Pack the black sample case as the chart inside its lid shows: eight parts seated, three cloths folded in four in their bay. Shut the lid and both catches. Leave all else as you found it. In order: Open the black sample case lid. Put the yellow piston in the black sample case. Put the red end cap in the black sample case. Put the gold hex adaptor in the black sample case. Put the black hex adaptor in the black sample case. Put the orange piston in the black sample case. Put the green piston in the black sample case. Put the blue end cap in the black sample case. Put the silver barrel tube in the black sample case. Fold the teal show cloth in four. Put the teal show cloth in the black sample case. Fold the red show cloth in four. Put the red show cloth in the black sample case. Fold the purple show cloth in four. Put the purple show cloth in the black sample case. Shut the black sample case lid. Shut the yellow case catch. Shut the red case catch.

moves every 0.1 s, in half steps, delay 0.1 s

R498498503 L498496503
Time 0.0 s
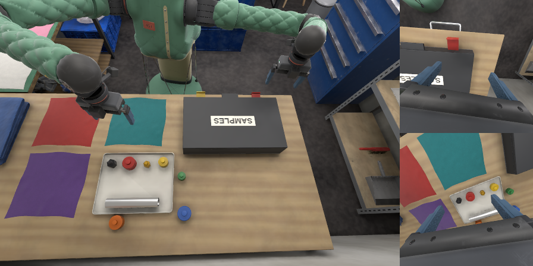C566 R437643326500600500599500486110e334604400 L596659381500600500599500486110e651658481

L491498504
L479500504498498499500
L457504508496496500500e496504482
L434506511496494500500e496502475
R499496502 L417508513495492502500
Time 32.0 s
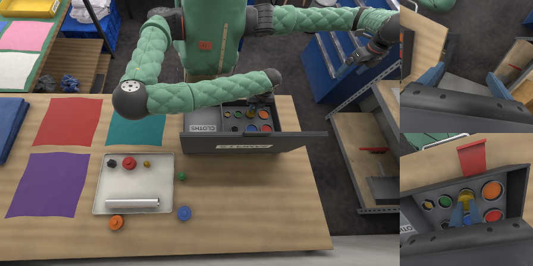C566 R575695370500600500600500502014e456619332 L667651390500600500598500521100e719652490

R499506502
R499508502
R499510502
R497508501
R497506501
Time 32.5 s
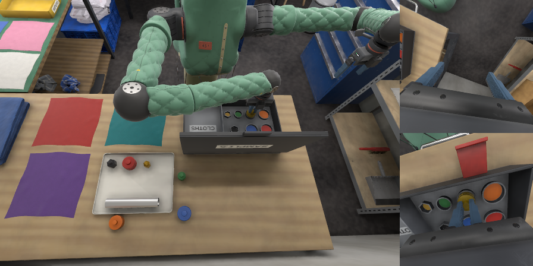C566 R575697370500600500600500502014e457621332 L667651390500600500598500521100e719652490

R499504502
hold
hold
R499506502e505504498
R499508502
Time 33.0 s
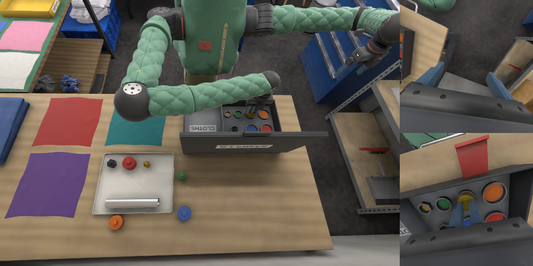C566 R575698370500600500600500502014e457621331 L667651390500600500598500521100e719652490

R499512502
R499514502
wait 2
R499506502500500500513
R498500503
R496498503
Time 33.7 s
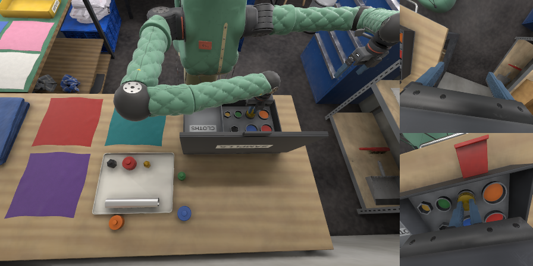C566 R575698370500600500600500502014e457620332 L667652390500600500598500521100e719652490

hold
hold
R499496502
hold
hold
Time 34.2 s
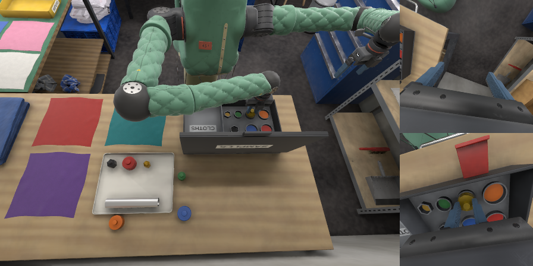C566 R575698370500600500600500502027e457620332 L667651391500600500598500521100e719652490

hold
R497484501500500500511
R497466501
R496438503
R488418500
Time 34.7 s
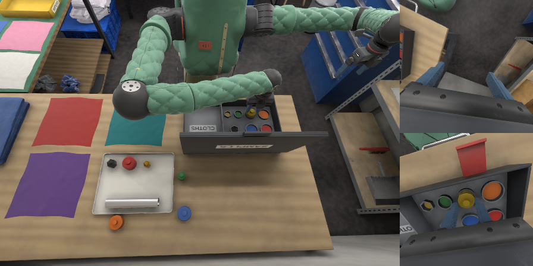C566 R575694370500600500600500502038e457619332 L667651390500600500598500521100e719652490

R462422495e454464513
R433446488e426478513
R410470481
R399488480
R399498480
